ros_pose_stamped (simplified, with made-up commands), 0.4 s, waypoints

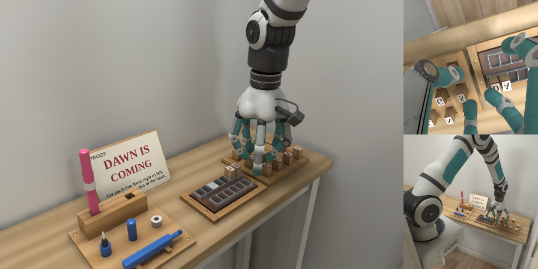R 582 -31 78, -1 0 -100, 83 55 0, 37, tips 0 -27 146, 65 -21 147, 15 21 147, -16 21 147, -64 -21 147. Base. Camera 118 361 420, 78 -43 -45, -47 -88 1
pose: {position: {x: 0.5823, y: -0.0306, z: 0.0775}, orientation: {x: -0.472, y: -0.882, z: -0.001, w: 0.003}}
gripper: {position: 0.0369}
thumb: {thumb_x: 0.0000, thumb_y: -0.0266, thumb_z: 0.1463}
index: {index_x: 0.0648, index_y: -0.0210, index_z: 0.1467}
middle: {middle_x: 0.0154, middle_y: 0.0213, middle_z: 0.1466}
ring: {ring_x: -0.0155, ring_y: 0.0213, ring_z: 0.1469}
little: {little_x: -0.0638, little_y: -0.0205, little_z: 0.1465}
base: {forward: 0.0000, left: 0.0000, turn_left: 0.000}

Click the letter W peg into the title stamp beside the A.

pose: {position: {x: 0.5753, y: -0.0553, z: 0.0652}, orientation: {x: -0.476, y: -0.879, z: 0.000, w: -0.001}}
gripper: {position: 0.0371}
index: {index_x: 0.0470, index_y: -0.0151, index_z: 0.1466}
middle: {middle_x: 0.0154, middle_y: 0.0215, middle_z: 0.1465}
ring: {ring_x: -0.0155, ring_y: 0.0215, ring_z: 0.1468}
little: {little_x: -0.0462, little_y: -0.0151, little_z: 0.1465}
base: {forward: 0.0001, left: 0.0000, turn_left: 0.000}
